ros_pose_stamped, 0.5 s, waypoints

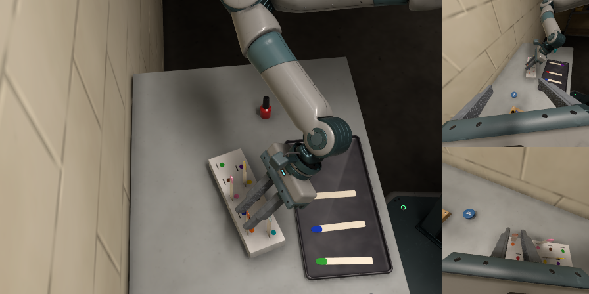R 575 -314 116, 58 -21 -78, -35 -94 -1, 30. L 688 -9 375, -5 -79 -62, -99 10 -5, 128. Camera 912 35 1144, -34 -42 -84, -74 67 -4
right_pose: {position: {x: 0.5752, y: -0.3141, z: 0.1164}, orientation: {x: 0.929, y: -0.167, z: 0.324, w: 0.055}}
right_gripper: {position: 0.0300}
left_pose: {position: {x: 0.6883, y: -0.0086, z: 0.3752}, orientation: {x: 0.595, y: -0.674, z: 0.309, w: 0.309}}
left_gripper: {position: 0.1280}

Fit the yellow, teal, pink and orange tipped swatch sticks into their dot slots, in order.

right_pose: {position: {x: 0.5588, y: -0.3167, z: 0.1898}, orientation: {x: 0.929, y: -0.167, z: 0.325, w: 0.055}}
left_pose: {position: {x: 0.6882, y: -0.0085, z: 0.3752}, orientation: {x: 0.595, y: -0.674, z: 0.310, w: 0.309}}
